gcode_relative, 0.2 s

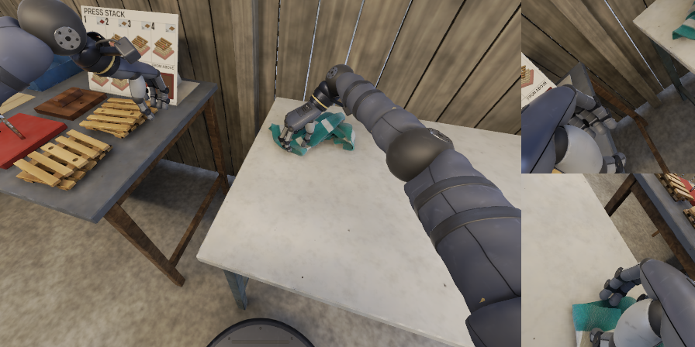R 657 -114 20, 0 0 -100, -26 97 0, 36, tips 15 21 124, 23 72 125, 6 72 125, -10 40 66, -21 39 59. L 592 251 193, 0 0 -100, -94 33 0, 31, tips 15 -24 125, 21 -69 126, 4 -69 125, -13 -70 121, -28 -71 109. Base. Head 0 49. Camera 128 0 484, 66 0 -75, 0 -100 0

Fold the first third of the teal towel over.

T1 G91 G1 X0.5 Y0.6 Z0.1 A0.0 B0.0 C0.0 S36.5
